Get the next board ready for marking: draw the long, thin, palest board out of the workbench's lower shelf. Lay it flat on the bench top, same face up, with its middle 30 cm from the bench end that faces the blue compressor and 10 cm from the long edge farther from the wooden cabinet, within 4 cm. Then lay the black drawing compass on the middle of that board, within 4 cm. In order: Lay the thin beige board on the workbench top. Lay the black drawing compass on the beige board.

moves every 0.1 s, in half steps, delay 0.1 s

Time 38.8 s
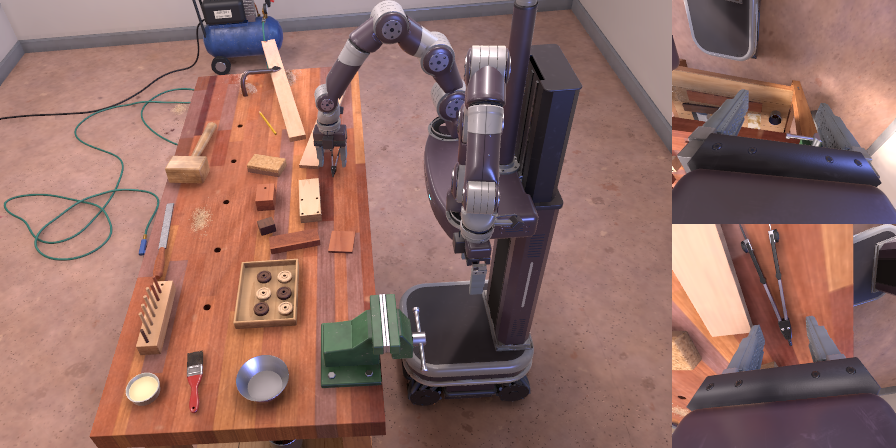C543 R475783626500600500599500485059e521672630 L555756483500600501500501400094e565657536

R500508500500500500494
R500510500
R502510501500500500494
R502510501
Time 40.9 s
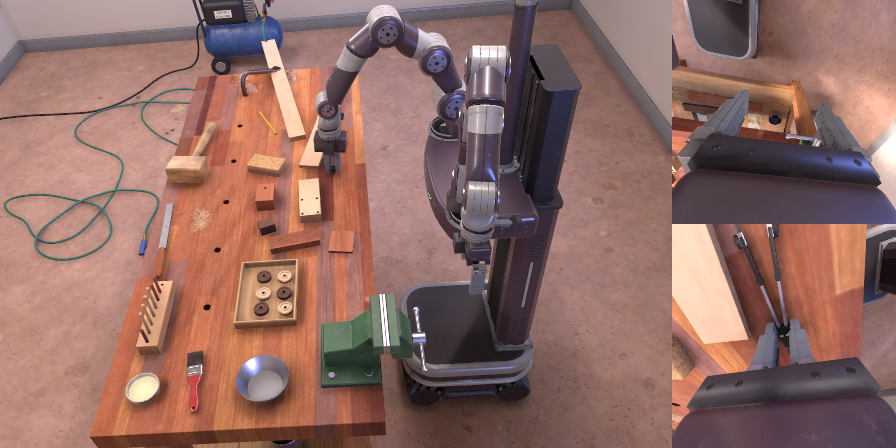C543 R475787626500600500599500485017e518675630 L555756483500600501500501400094e565657536

R500498503500500500494
hold
R500496500
R502476501
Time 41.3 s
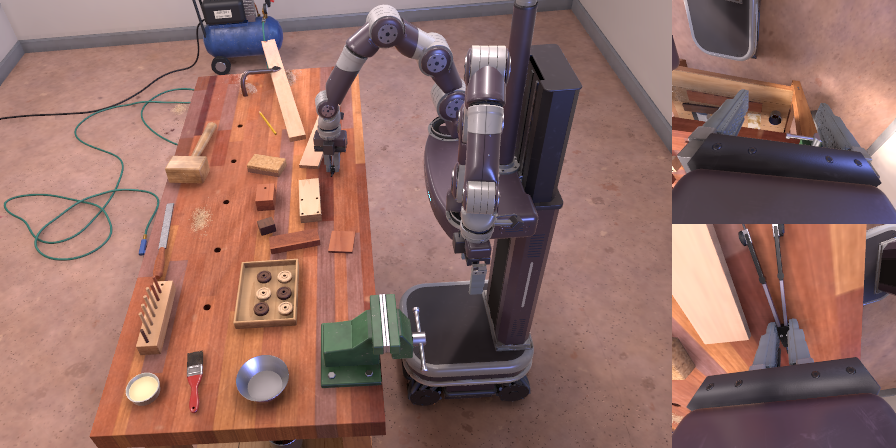C543 R475787626500600500599500485016e518674630 L555756483500600500500500400094e565657536

R502452507
R499450538
R495462574
R493480599500502500500
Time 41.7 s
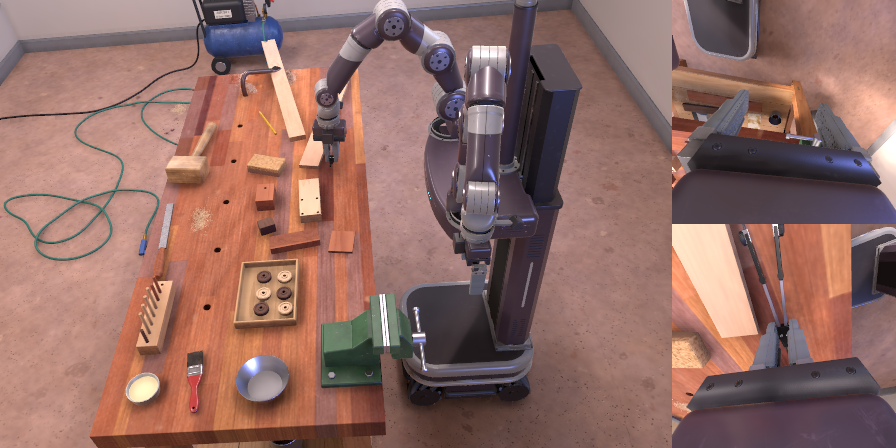C543 R475779631499600500599501485016e523671632 L555756483500600501500501400094e565657536

R492494606
R491500607
R491500607503502500500
R492500606
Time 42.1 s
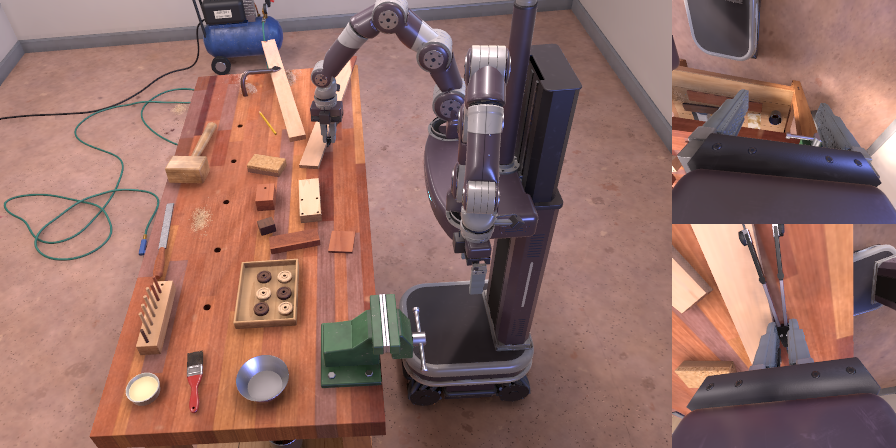C543 R473777654500600499599500484016e523671642 L555756483500600501500501400094e565657536

R493500609502502501500
R493500609
R493500609502502501500
R492500606
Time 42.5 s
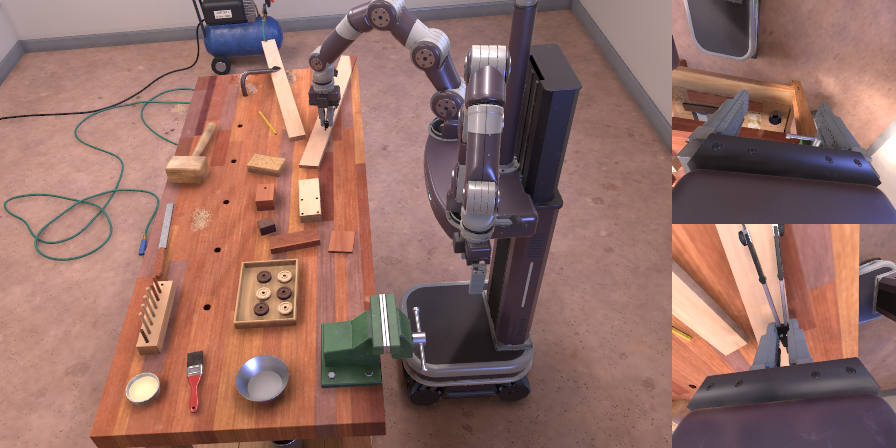C543 R472777677500600499598500483016e521674653 L555756483500600501500501400094e565657536

R494500604503502500500
R493506596
R493514580
R498526553
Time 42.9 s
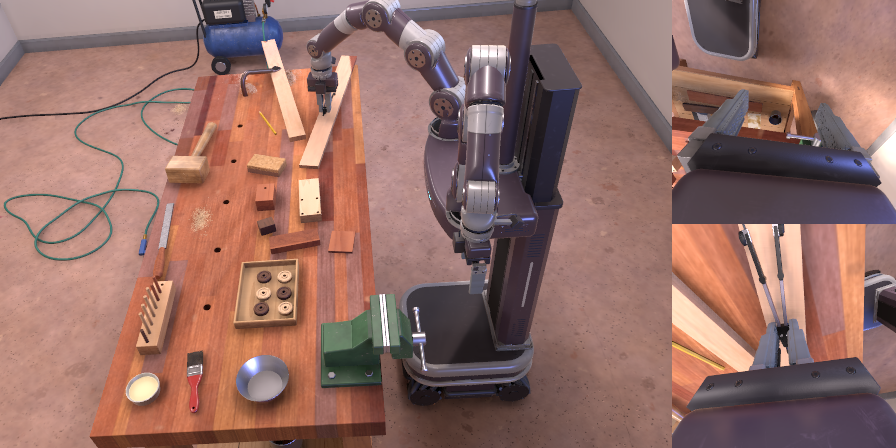C543 R470779698500600499598500481016e518681665 L555756483500600501500501400094e565657536

R499534526
R499524507
hold
hold
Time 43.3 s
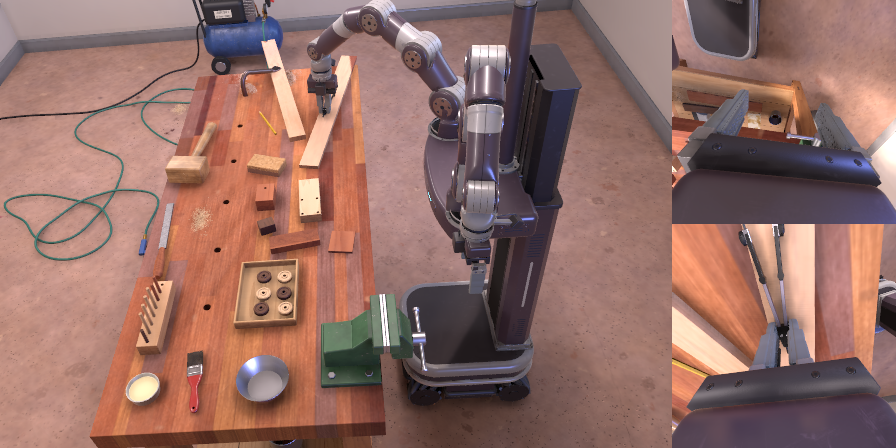C543 R470784703500600500598500481016e516686670 L555756483500600500500500400094e565657536

hold
hold
hold
R503498500500502500522
hold
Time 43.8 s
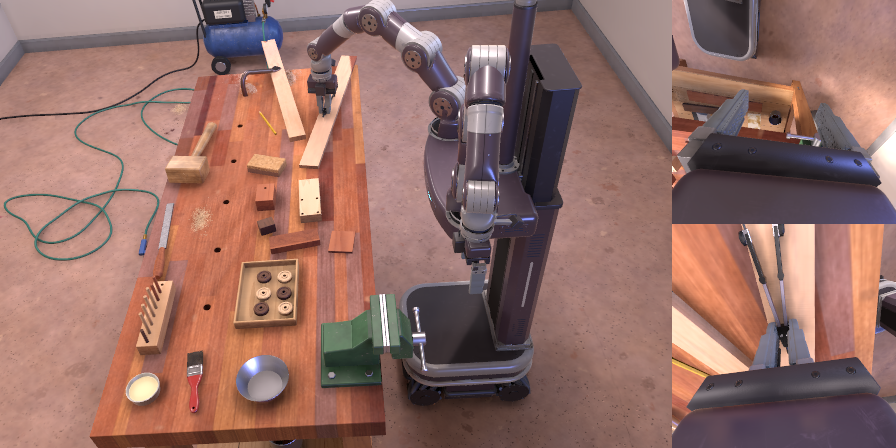C543 R470784703500600500598500481018e516686670 L555756483500600500500500400094e565657536

hold
hold
R504488498
R508464496
R520442488
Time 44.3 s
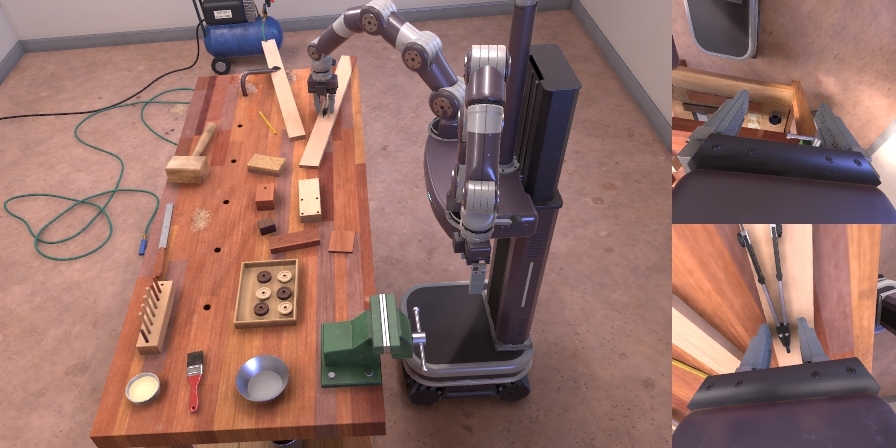C543 R470783703500600500598500481038e516685669 L555756483500600500500500400094e565657536

R536428473
R548430454
R557442438
R562452426
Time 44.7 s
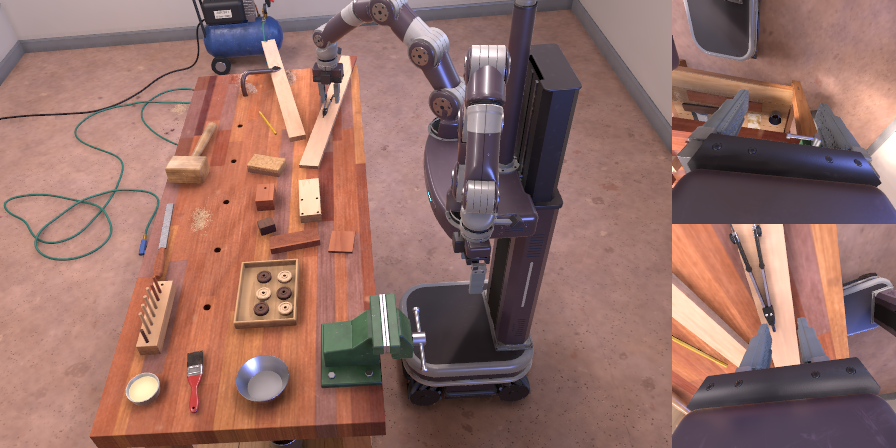C543 R477770698499600500598501480038e525675663 L555756483500600500500500400094e565657536

R564460423
R563462425
R562462426
R556464432
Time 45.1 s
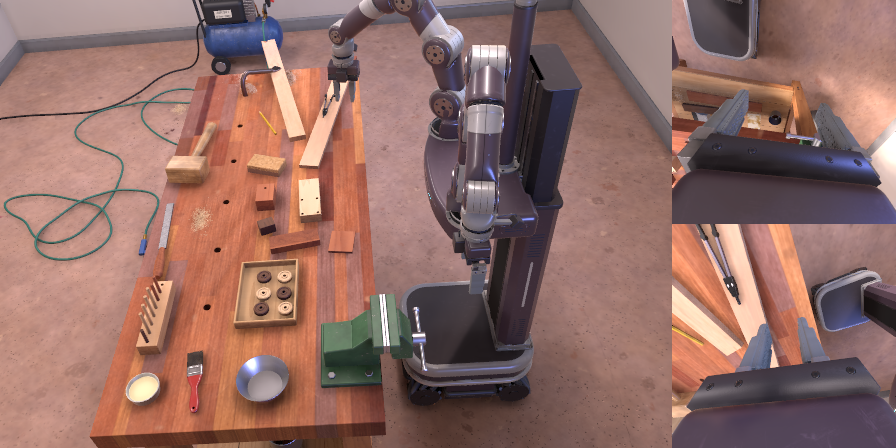C543 R490760682499600501598501480038e539664650 L555756483500600500500500400094e565657536

R550468440
R537478455
R518490479
hold
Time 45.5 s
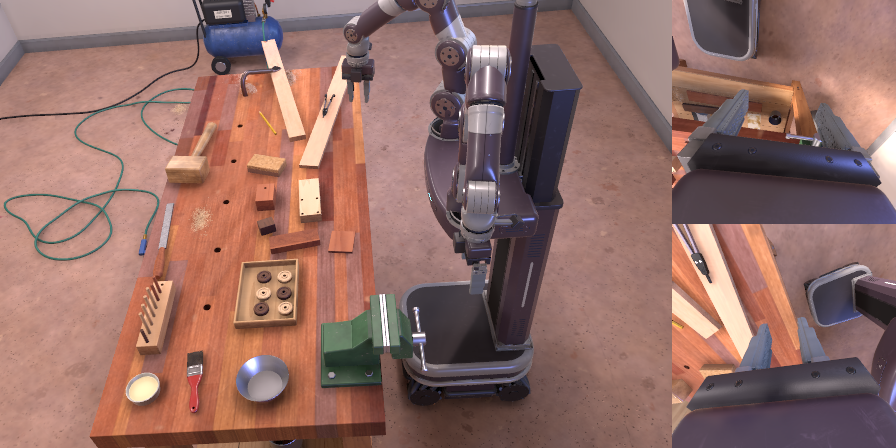C543 R500754669499600501598501480038e552659641 L555756483500600500500500400094e565657536

hold
hold
hold
hold
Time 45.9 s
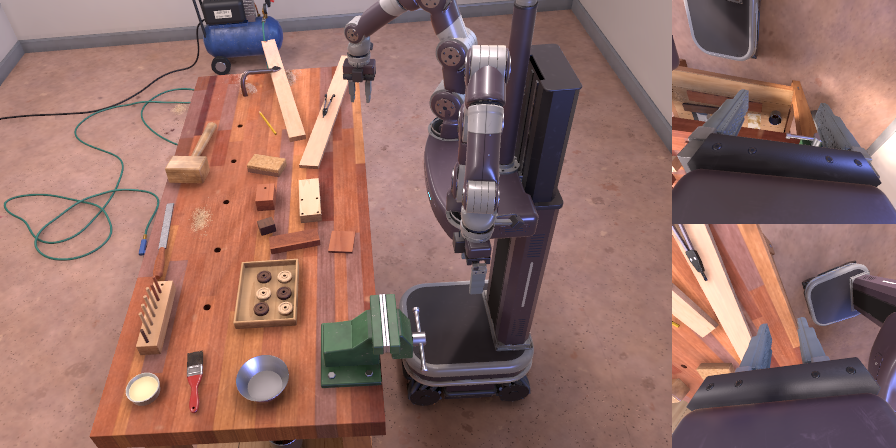C543 R500754669500600500598500480038e552659641 L555756483500600500500500400094e565657536

hold
hold
hold
hold
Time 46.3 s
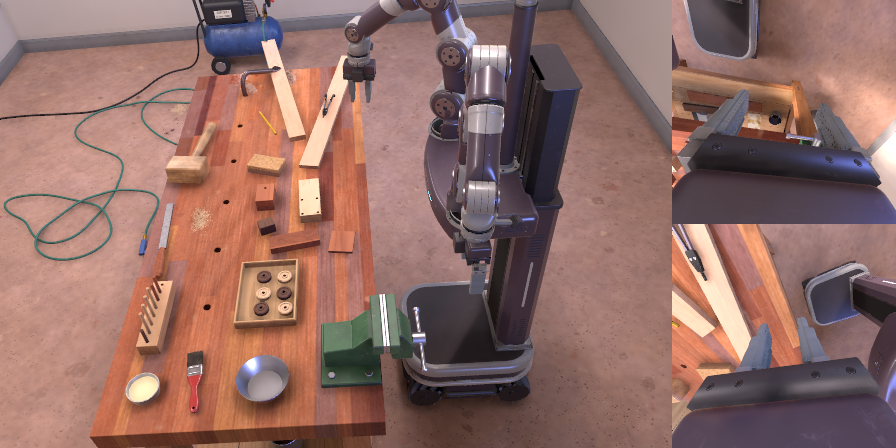C543 R501754669500600500598500480038e552659641 L555756483500600500500500400094e565657536

hold
hold
hold
hold
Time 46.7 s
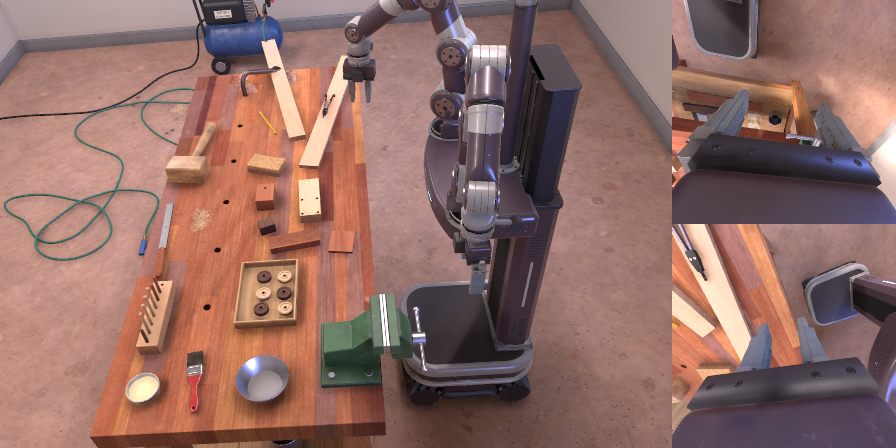C543 R500754669500600500598500480038e552659641 L555756483500600500500500400094e565657536

done
